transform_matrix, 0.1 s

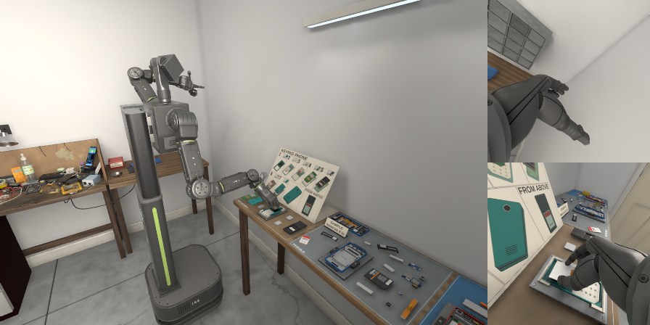R 442 -413 801, 44 1 -90, 1 -100 -1, 13, tips 13 22 104, 13 58 106, 5 37 57, -8 34 50, -18 34 45. L 420 445 1371, 96 17 -22, 23 -92 31, 81, tips 13 10 103, 18 -89 104, 3 -90 105, -11 -90 102, -24 -88 86. Base. Camera -243 -1222 1439, 49 80 -35, 84 -53 -3
right matrix: 0.898 0.008 0.440 0.442 0.004 -1.000 0.011 -0.413 0.440 -0.009 -0.898 0.801; gripper: 0.013; thumb: 0.013 0.022 0.104; index: 0.013 0.058 0.106; middle: 0.005 0.037 0.057; ring: -0.008 0.034 0.050; little: -0.018 0.034 0.045
left matrix: 0.150 0.233 0.961 0.420 0.346 -0.923 0.170 0.445 0.926 0.307 -0.219 1.371; gripper: 0.081; thumb: 0.013 0.010 0.103; index: 0.018 -0.089 0.104; middle: 0.003 -0.090 0.105; ring: -0.011 -0.090 0.102; little: -0.024 -0.088 0.086
base: 0.000 0.000 0.000

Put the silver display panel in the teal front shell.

right matrix: 0.888 -0.018 0.459 0.443 -0.014 -1.000 -0.012 -0.414 0.460 0.004 -0.888 0.792; gripper: 0.000; thumb: 0.014 0.027 0.103; index: 0.014 0.053 0.105; middle: 0.005 0.037 0.056; little: -0.017 0.034 0.045
